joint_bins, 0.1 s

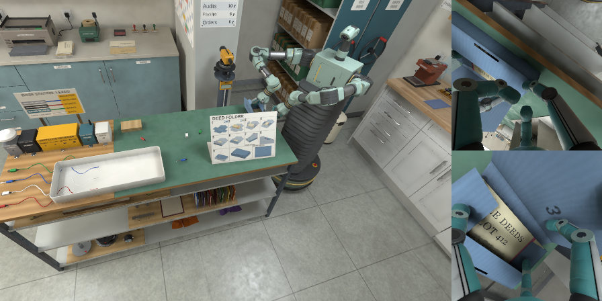R joints 86 53 -110 131 -164 104 -35, 439 -293 57, 36 -24 -90, -9 -97 23, 126, tips 0 -99 137, 38 23 147, -61 35 147. L joints 98 -5 -125 112 -146 53 -109, 395 -149 46, 27 -40 -88, -50 72 -48, 10, tips 0 -1 146, 17 -10 108, -16 -10 108. Torso joints 383. Base. Camera 1660 519 1162, -51 -43 -74, -72 69 10

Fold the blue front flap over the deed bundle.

128 128 128 128 128 128 128 237 128 128 128 128 128 128 127 128 128 127 128 128 128 127 128 128 18 128 128 128 128 128 128 128 128 128 128 128 128 128
